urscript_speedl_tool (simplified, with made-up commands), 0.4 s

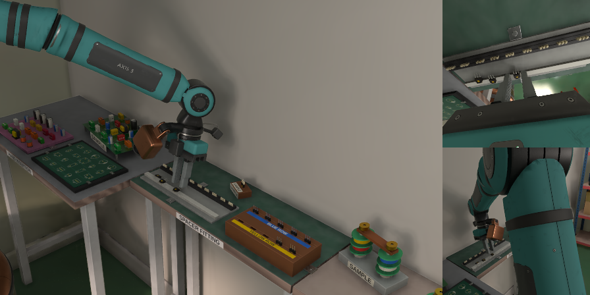R -102 727 1210, -19 96 -18, 69 0 -72, 22. Base. Camera 764, 0 46 89, 100 -1 0

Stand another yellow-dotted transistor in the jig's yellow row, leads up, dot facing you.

speedl(in_tool([0.005, 0.000, 0.021, 0.00, 0.00, 0.00]), a=5)
rq_move(205)
set_base([0.000, 0.000, 0.000])
